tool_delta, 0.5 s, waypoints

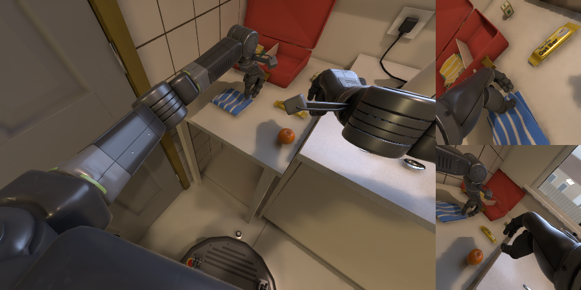R 222 298 324, 9 91 42, 20 -42 88, 20, tips 15 29 124, 23 64 125, 6 65 125, -10 40 66, -21 39 60. L 113 460 559, -16 97 -16, -69 -23 -69, 22, tips 15 -28 124, 24 -65 126, 7 -65 125, -10 -40 66, -22 -40 59. Base. Head 19 50. Camera 1321, -2 82 57, 100 3 0

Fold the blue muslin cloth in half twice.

R500500500500500500499t500500500i500500500m500500500r500500500l500500500 L498503500496500501490t500494499i499505499m500504500r500500501l501501500 B500500500 E500499
